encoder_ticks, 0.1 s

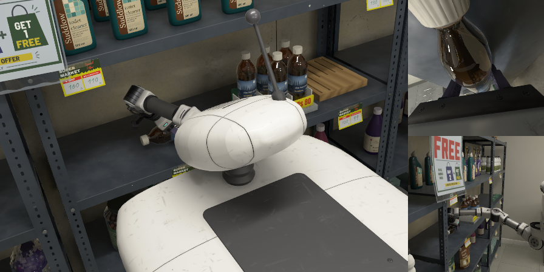R joints 28 107 -107 50 -102 92 -69, 945 -171 1031, 14 -57 -81, 99 1 17, 59. Torso joints 625. Base. Camera -370 279 1881, 78 -32 -54, -44 -89 -10
2367,3271,836,2619,887,3099,1267,59,625,0,0,2048

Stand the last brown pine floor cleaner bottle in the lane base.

2354,3287,853,2567,911,3131,1254,50,625,0,0,2048
